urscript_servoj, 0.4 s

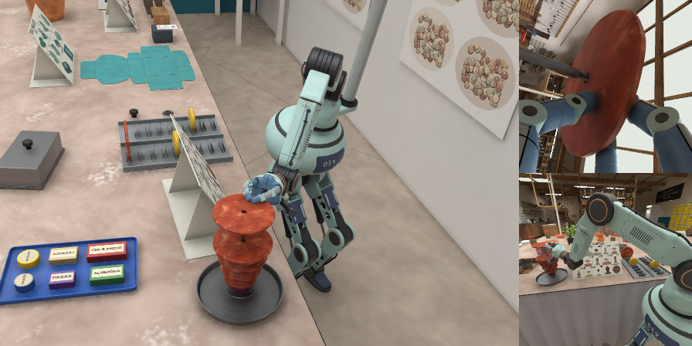R joints 54 48 95 9 -76 3, 395 -644 283, 48 -83 30, -14 26 95, 5, tips 0 -17 146, 6 4 147, -6 5 146. Torso joints 238. Base. Camera 1196 -1258 1060, -65 51 -56, 58 81 6
servoj([0.9408, 0.8414, 1.6652, 0.1500, -1.3254, 0.0529])
rq_move(246)
set_thumb([0.000, -0.017, 0.146])
set_index([0.006, 0.004, 0.147])
set_middle([-0.006, 0.005, 0.146])
set_torso([0.238])
set_base([0.000, 0.000, 0.0000])

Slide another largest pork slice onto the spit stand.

servoj([0.9383, 0.8645, 1.6562, 0.1520, -1.3428, 0.0536])
rq_move(255)
set_thumb([0.000, -0.007, 0.142])
set_index([-0.005, -0.003, 0.139])
set_middle([0.004, -0.002, 0.139])
